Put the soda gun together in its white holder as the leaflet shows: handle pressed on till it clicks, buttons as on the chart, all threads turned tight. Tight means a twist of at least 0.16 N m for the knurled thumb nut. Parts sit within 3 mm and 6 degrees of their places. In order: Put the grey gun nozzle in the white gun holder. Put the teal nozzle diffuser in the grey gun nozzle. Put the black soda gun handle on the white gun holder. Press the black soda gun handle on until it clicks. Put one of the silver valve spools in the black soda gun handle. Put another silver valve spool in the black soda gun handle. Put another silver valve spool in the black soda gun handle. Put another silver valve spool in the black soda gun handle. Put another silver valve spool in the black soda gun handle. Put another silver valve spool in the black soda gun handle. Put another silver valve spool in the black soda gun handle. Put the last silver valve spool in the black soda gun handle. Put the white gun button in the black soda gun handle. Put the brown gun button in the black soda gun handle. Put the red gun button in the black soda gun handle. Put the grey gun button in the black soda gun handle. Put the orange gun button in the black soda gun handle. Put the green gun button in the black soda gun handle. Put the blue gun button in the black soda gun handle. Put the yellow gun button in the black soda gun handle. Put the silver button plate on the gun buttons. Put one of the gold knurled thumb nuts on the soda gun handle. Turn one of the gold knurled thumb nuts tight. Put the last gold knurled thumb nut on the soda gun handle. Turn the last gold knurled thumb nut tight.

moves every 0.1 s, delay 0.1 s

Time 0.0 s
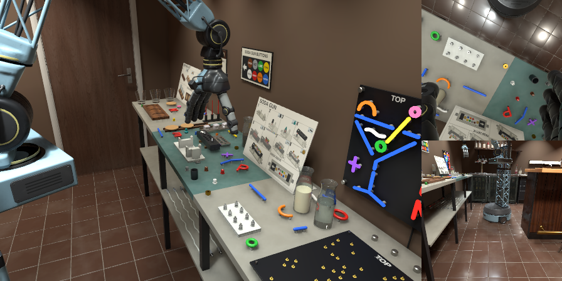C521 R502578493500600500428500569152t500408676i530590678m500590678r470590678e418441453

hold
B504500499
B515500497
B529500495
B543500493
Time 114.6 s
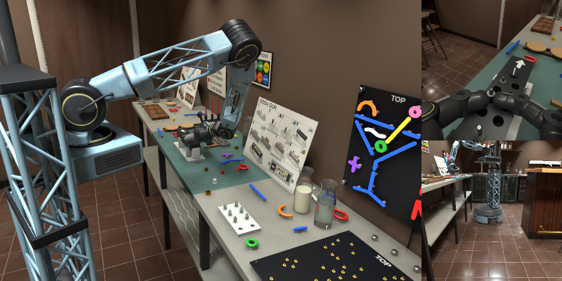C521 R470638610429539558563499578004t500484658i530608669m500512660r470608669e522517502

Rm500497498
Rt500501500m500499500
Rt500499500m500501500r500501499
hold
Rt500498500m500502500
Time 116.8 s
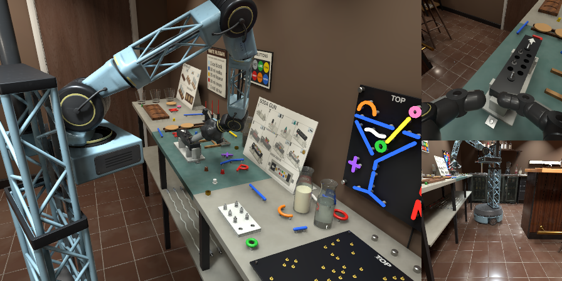C521 R484631577437559551562499578014t500480658i530621660m500518661r470623658e513489487

R526506437489498487500e477465491
R526506437489498486500i500502498e476466494
R526506437488498486500
R526506437488498486500r500503497
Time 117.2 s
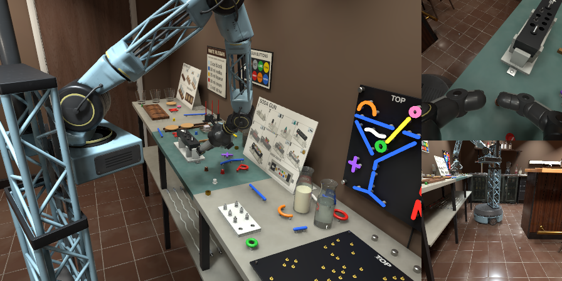C521 R496634551449576540561499579014t500480658i530625657m500518661r470620661e505476482

R526507437487498486500r500503497
R526507437487498485500r500503497
R526506437488498485500r500503497
R526506437488498485500r500503497
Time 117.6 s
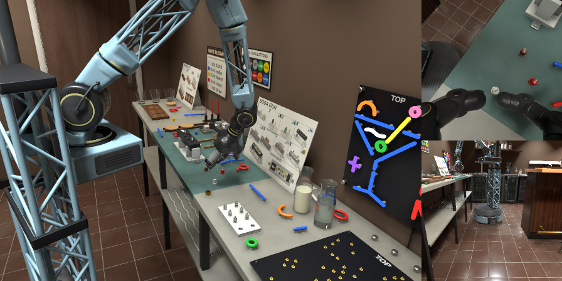C521 R507636525466590527559499580014t500480658i530625657m500518661r470618663e497467479

R527507436488498486500r500503497
R527507437489498486500
R526507437489499487500
R526507437490499487500
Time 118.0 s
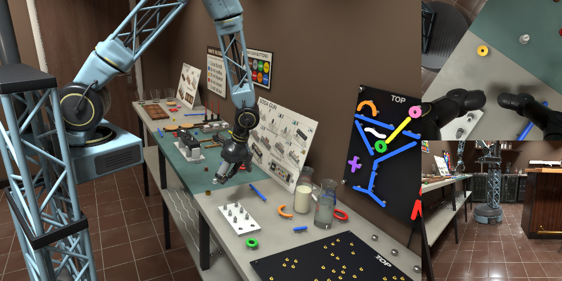C521 R518639499483598514558499582014t500480658i530625657m500518661r470616665e493463477

R526507439490499488500r500506495
R523508444491499490500
R520509452493499492500
R515511464495499494500r500505496
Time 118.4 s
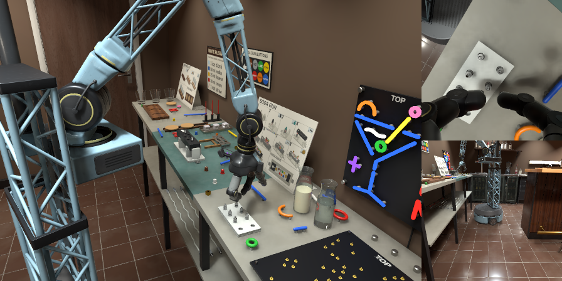C521 R528642476497600503557499582014t500480658i530625657m500518661r470618663e494463473

R510512475r500505496
R505508488498500498500r500505496
Rr500504496
R500500500r500503497
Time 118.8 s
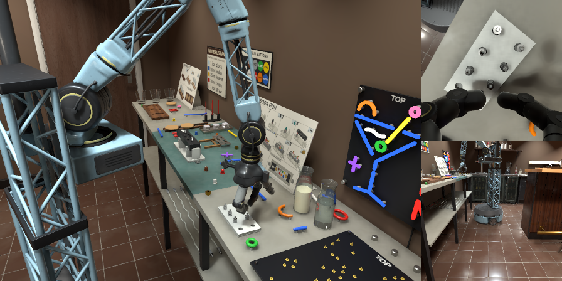C521 R531646469500600501557499582014t500480658i530625657m500518661r470623659e497466471

hold
R500502500
R500510500
R501519500
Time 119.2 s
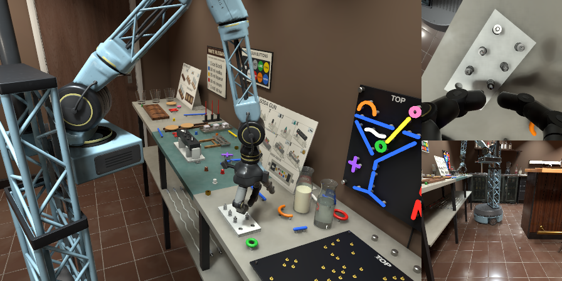C521 R531647469500600500557500582014t500480658i530625657m500518661r470624657e498467471

R501522500
R501518500
R499510500
R500504500
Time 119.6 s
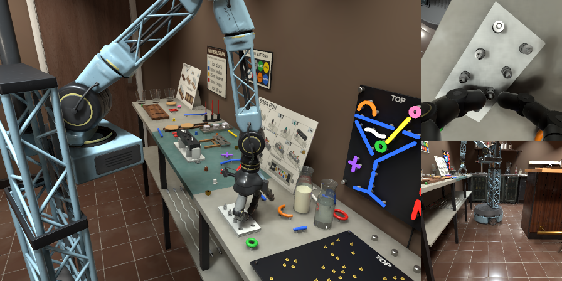C521 R531654469500600500557500582014t500480658i530625657m500518661r470624657e503473470

hold
hold
Rt500502499m500497499
Rt500505499m500494499
Rt500505500
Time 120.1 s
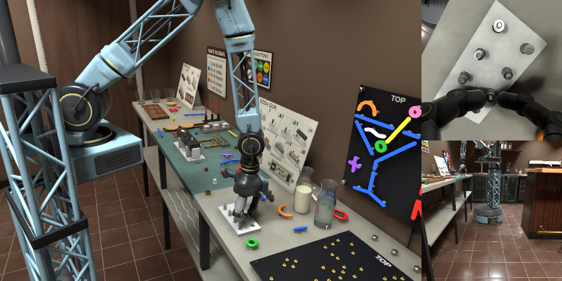C521 R531655469500600500557500582010t500481658i530625657m500515660r470624657e503473470

Rt500504500m500495500
Rt500499499m500499499
Rt500501498i500496503m500496497r500496503
Ri500493506m500495497r500493506
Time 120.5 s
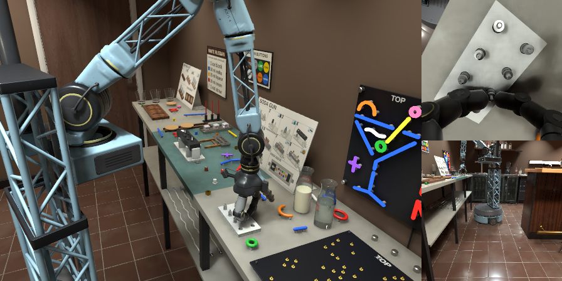C521 R531654469500600500557500583007t500483658i530624657m500513660r470624658e503473470

Rt500503499i500493506r500493506
Ri500492506r500492506
Ri500492506r500492506
Rt500503499i500492506m500495499r500492506
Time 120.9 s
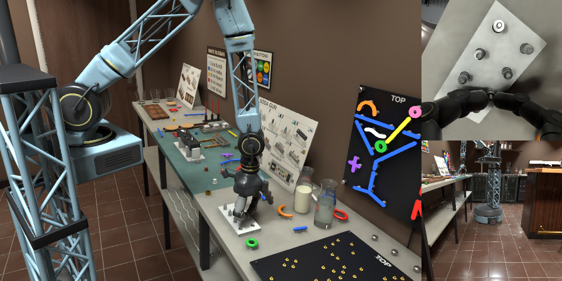C521 R531654469500600500557500583005t500483657i530614665m500512659r470614665e503473470

Rt500502499i500495503m500496499r500495503
Rt500501500i500501499m500499500r500501499
Rt500499500i500505496m500501500r500505496
hold
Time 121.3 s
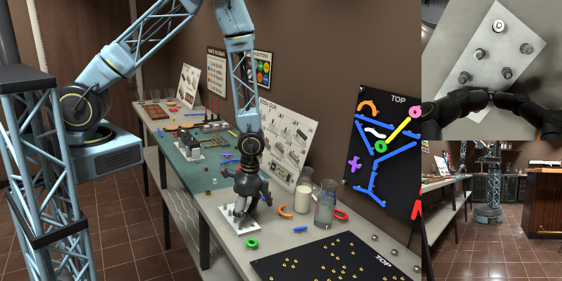C521 R531654469500600500557500583005t500483657i530612666m500512659r470612667e503473470

Rt500498500m500502500
Rt500498500
Rt500498500m500502500
hold
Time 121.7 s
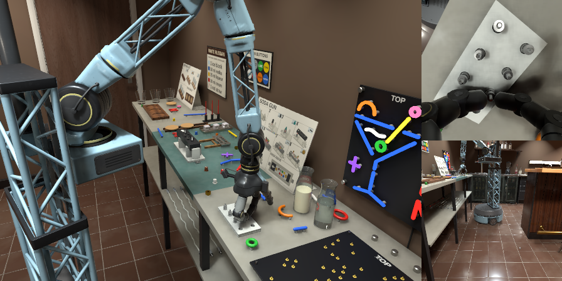C521 R531655469500600500557500583010t500481657i530615664m500514659r470615665e503473470

Ri500504497m500502500r500504497
Ri500507495m500502500r500507495
Ri500507495r500508494
Ri500506496
Rr500503497
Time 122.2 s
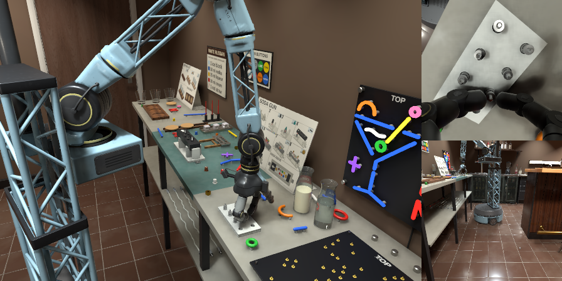C521 R531655469500600500557500583012t500481657i530623658m500516660r470623659e503473470

Ri500501499
R499500500i500501499m500501501
R499500501r500501499
Ri500503497
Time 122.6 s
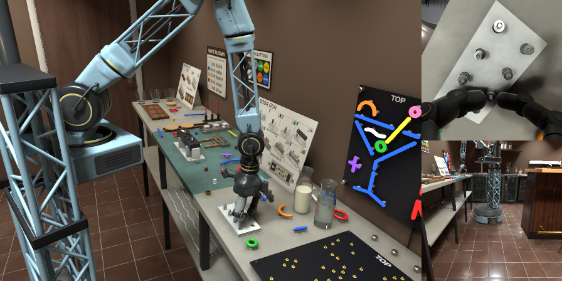C521 R531655469500600500557500582013t500481657i530623659m500517660r470624657e503473470

hold
hold
Rt500502501i500502498m500498500
Rt500505501m500495500
Rm500495500
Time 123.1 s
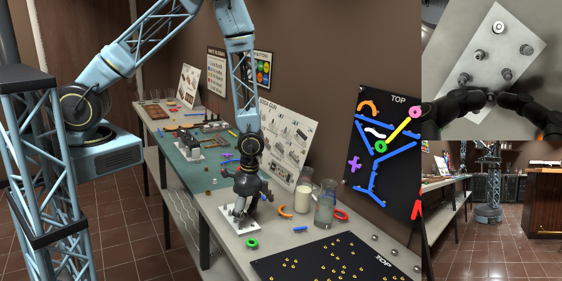C521 R531655470500600500557500583010t500482658i530622660m500515660r470624657e503473470

Rt500505500m500495500
R499500500t500500499m500498498
R499500500t500501498i500501499m500495497r500497503
Rt500502497i500496504m500494496r500493506
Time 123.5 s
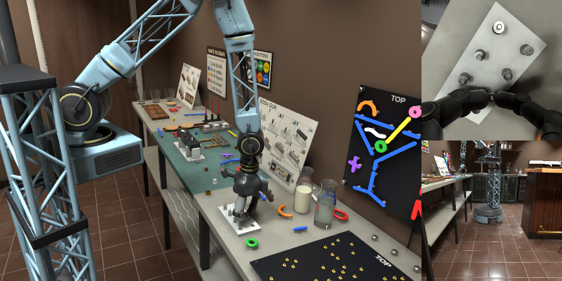C521 R531654470500600500557500583006t500483658i530621660m500513660r470624657e503473470

Rt500502498i500494505m500496498r500492506
Rt500503499i500494504m500496499r500492506
Ri500495504r500492506
Ri500494504m500495498r500492505
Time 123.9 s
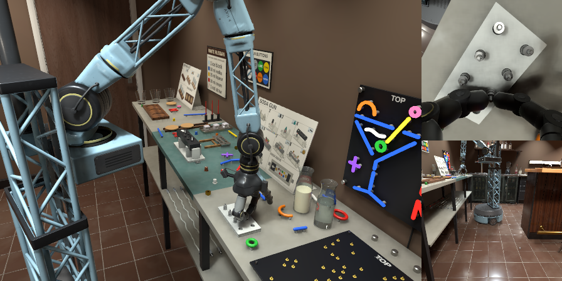C521 R531654470500600500556500583005t500484657i530614666m500512660r470614665e503473470

R500500500i500492505r500492505
R500496500i500494504r500492505
R500492500t500504499i500493504r500492505
R500487500t500504498i500493504r500492504
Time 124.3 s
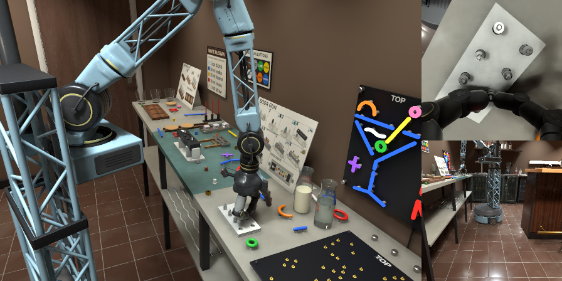C521 R531653470500600500556500583004t500484658i530607671m500512660r470604671e502472470

R500486500i500495503m500495498r500491504
R500490500i500495502r500493503
hold
hold
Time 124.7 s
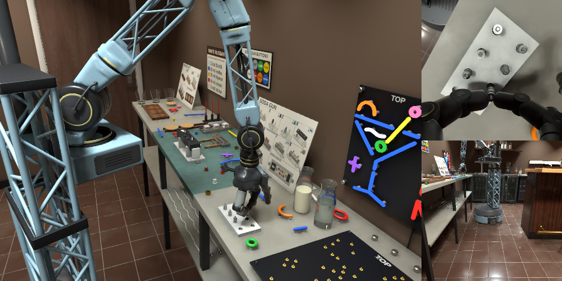C521 R531649470500600500556499583004t500484658i530599674m500512660r470596675e499468471

Ri500495502r500499501
R500498501
R498488506
R495478513e481483516
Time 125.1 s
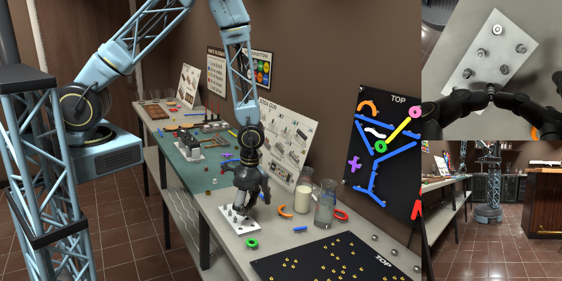C521 R531646471500600501557499582004t500484658i530595676m500512660r470595676e498467471

R489476528500499500500
R484481543
R480487554
R477491559500499500500
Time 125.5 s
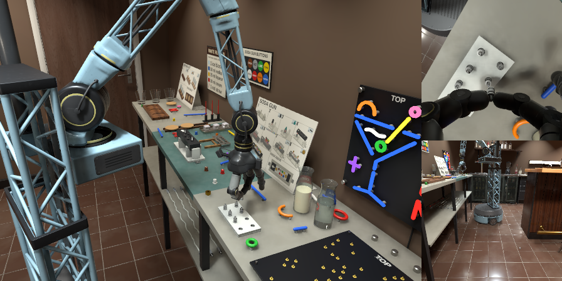C521 R525639486500600501556499583004t500484658i530595676m500512660r470595676e488460484

R476492563500498500500e479492539
R475492564500498501500e480494533
R476492563500498501500e482494527
R476493562e481496527
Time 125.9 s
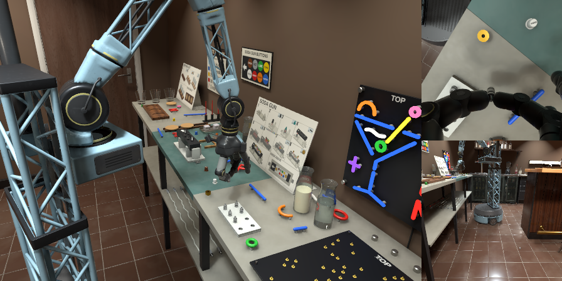C521 R513636515500600500554500584004t500484658i530595676m500512660r470595676e480457499

R477493562500498500500e479497531
R476493562e476498534
R476492563501498500500e475498535
R475493563501498501500e474500534
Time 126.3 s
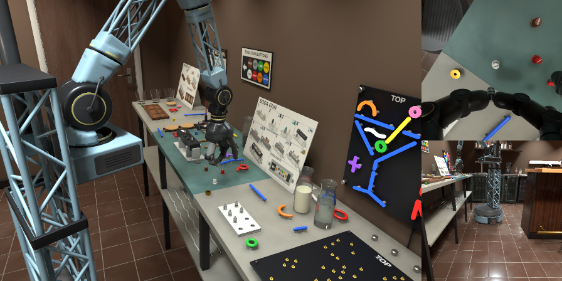C521 R505633537500600500552500585004t500484658i530595676m500512660r470595676e469456513

R476492564501498501500e474502533
R475493564500498500500e474503531
R475492564501498500500e475504529
R475493564501498500500e476505528
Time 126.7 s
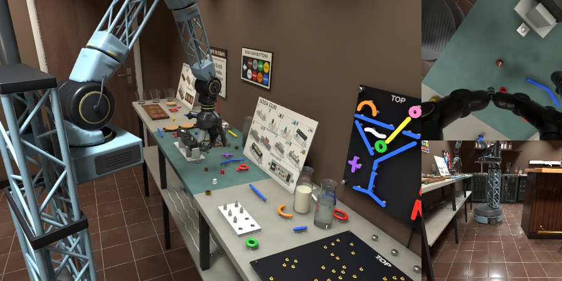C521 R494630563500600500550500587004t500484658i530595676m500512660r470595676e458457527

R476492564501498500500
R476492565500498500500
R475492564500498500500
R475493564
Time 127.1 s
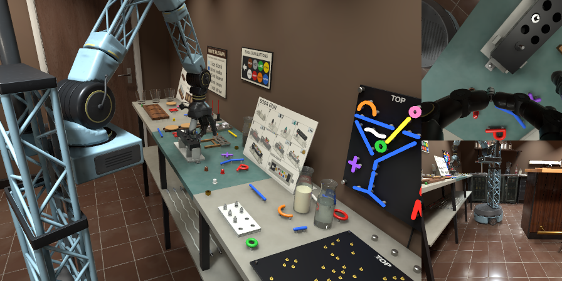C521 R484627590500600499547500588004t500484658i530595676m500512660r470595676e448461538

R476493563501499500500
R477494561501498500500
R480500553
R483509543
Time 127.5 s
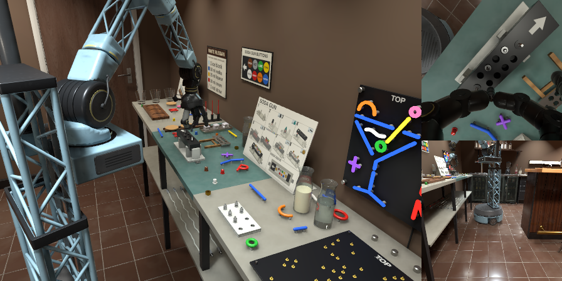C521 R475625615500600500546500589004t500484658i530595676m500512660r470595676e441467549

R489516529
R494521517
R498516506
R500508501
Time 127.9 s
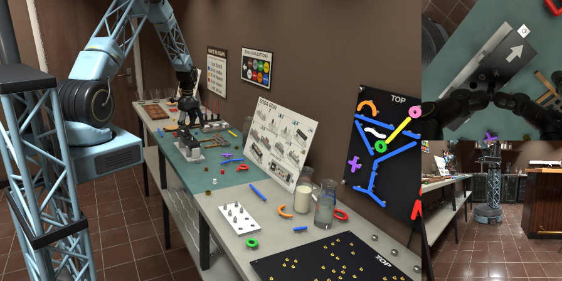C521 R471632623500600499545500589004t500484658i530595676m500512660r470595676e440474556

hold
hold
hold
hold
R500501499
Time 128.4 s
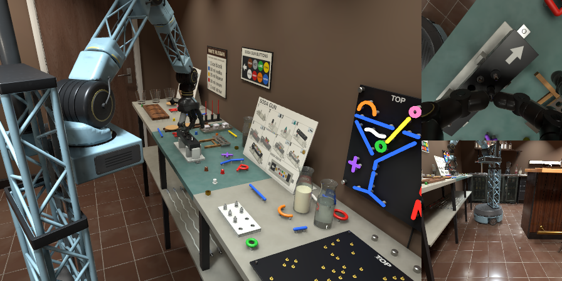C521 R471633623500600500545500589004t500484658i530595676m500512660r470595676e440474556

R501503499
R501505500
R501505500
R500505500
